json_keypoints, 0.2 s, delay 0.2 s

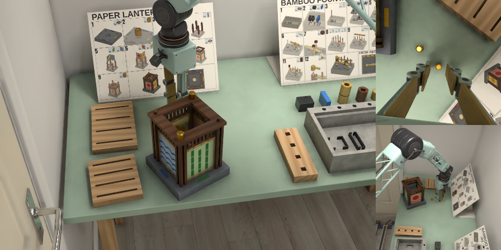R 632 -632 52, 0 0 -100, 43 -90 0, 41. Base. Camera 774 563 1019, -11 -74 -66, -99 16 -1
{"arm": {"points": [631.9, -632.2, 171.6, 618.2, -604.2, 51.7, 644.8, -659.4, 51.4]}, "base": [0.0, 0.0, 0.000]}

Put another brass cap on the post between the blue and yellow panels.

{"arm": {"points": [631.8, -632.4, 146.6, 618.4, -604.5, 26.6, 645.0, -659.7, 26.5]}, "base": [-0.1, 0.1, 0.000]}
